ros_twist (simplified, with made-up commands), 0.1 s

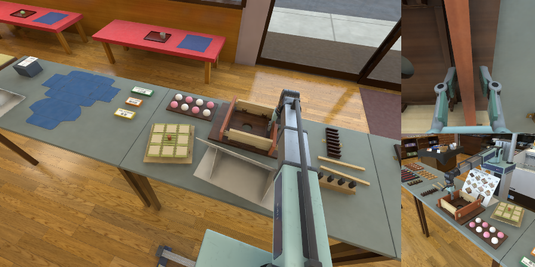R 785 36 59, 0 0 -100, -1 -100 0, 38. Base. Camera 25 195 886, 57 20 -79, 33 -94 0

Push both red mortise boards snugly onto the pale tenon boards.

twist: {linear: {x: 0.000, y: 0.000, z: 0.000}, angular: {x: 0.00, y: 0.00, z: 0.00}}
gripper: {position: 0.000}
cmd_vel: {linear: {x: 0.000, y: 0.000}, angular: {z: 0.00}}
